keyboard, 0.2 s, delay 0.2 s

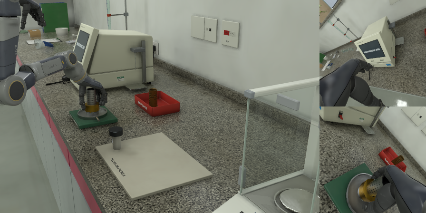R -290 482 1343, -1 100 -1, 66 1 75, 64, tips 15 8 124, 21 86 125, 4 86 125, -12 87 122, -28 88 109. L -562 180 1547, 0 100 0, -48 0 -88, 96, tips 15 12 123, 21 -106 124, 4 -106 125, -13 -107 122, -28 -104 102. Base. Camera 550, 0 35 94, 100 1 0

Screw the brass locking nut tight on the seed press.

R> q17
